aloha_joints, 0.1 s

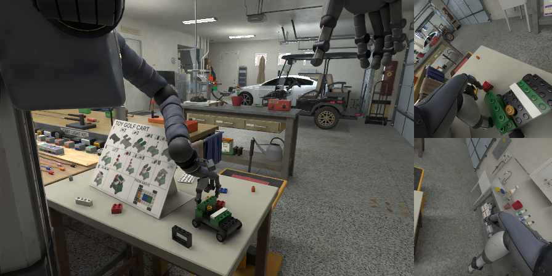R joints -2 116 12 130 86 -55 53, 442 -316 484, 0 0 -100, 100 0 0, 96, tips 15 -12 123, 21 106 124, 4 106 125, -13 107 122, -28 104 102. L joints 53 21 -114 103 13 -91 129, 385 76 55, 0 1 -100, -92 -40 -1, 49, tips 15 -3 124, 15 -90 125, 7 -44 74, -10 -41 65, -21 -40 59. Torso joints 926. Base. Camera 83 -595 458, 39 89 -25, 92 -40 1
[0.921, 0.368, -1.987, 1.803, 0.232, -1.580, 2.248, 0.51, 0.015, -0.003, 0.124, 0.015, -0.090, 0.125, 0.007, -0.044, 0.074, -0.010, -0.041, 0.065, -0.021, -0.040, 0.059, -0.040, 2.018, 0.213, 2.276, 1.509, -0.956, 0.927, 1.00, 0.015, -0.012, 0.123, 0.021, 0.106, 0.124, 0.004, 0.106, 0.125, -0.013, 0.107, 0.122, -0.028, 0.104, 0.102, 0.926, 0.000, 0.000, 0.000]

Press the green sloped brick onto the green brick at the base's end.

[0.919, 0.369, -1.986, 1.802, 0.231, -1.579, 2.248, 0.51, 0.015, -0.003, 0.124, 0.015, -0.090, 0.125, 0.007, -0.044, 0.074, -0.010, -0.041, 0.065, -0.022, -0.040, 0.058, -0.040, 2.018, 0.213, 2.276, 1.509, -0.956, 0.927, 1.00, 0.015, -0.012, 0.123, 0.021, 0.106, 0.124, 0.004, 0.106, 0.125, -0.013, 0.107, 0.122, -0.028, 0.104, 0.102, 0.926, 0.000, 0.000, 0.000]
